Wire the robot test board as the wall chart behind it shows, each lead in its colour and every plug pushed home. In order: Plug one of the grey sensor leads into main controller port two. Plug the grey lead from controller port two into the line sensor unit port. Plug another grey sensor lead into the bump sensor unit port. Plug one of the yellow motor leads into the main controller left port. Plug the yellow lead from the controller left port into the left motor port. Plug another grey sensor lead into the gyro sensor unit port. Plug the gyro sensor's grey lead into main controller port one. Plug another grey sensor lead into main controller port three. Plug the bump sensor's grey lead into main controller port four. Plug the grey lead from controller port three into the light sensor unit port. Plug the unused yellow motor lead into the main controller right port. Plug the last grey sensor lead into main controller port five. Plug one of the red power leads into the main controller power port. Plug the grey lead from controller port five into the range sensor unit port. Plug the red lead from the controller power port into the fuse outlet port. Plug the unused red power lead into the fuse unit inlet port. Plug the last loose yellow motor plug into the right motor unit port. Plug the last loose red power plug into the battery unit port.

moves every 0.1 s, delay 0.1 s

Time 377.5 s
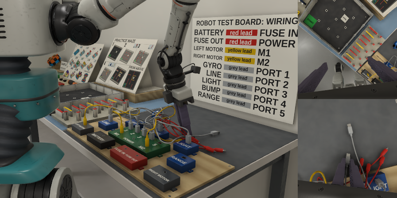C515 R531590466524597508531500405013e521464417 L410514540500600500600500497128e342459512

R507494503498499502500
R513489505498499504500
R519484507497498506500e495488505
R522479507495497509500e498497498
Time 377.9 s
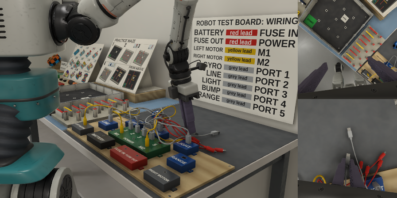C515 R535587467519598505532498405013e520461419 L410514540500600500600500497128e342459512

R520477505493496512500e501505494
R514476501492494515500
R507476496492494516500e507515495
R501477490492494516500e506513496
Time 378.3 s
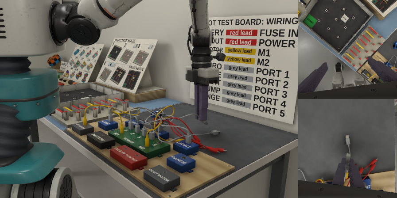C515 R543576469500600495540495408013e520462417 L410515540500600500600500497128e342459512

R496479484492494515500
R491481480492495514500
R487484477492495514500
R483488476492495513500
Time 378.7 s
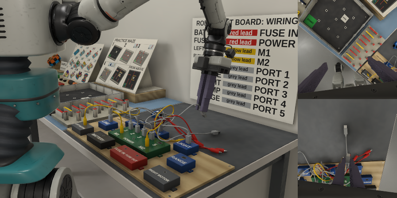C515 R540567461478596483548495412013e522466416 L410515540500600500600500497128e342459512

R481491476493495513500
R480494477493496513500
R479497478493496513500
R477499479493496512500
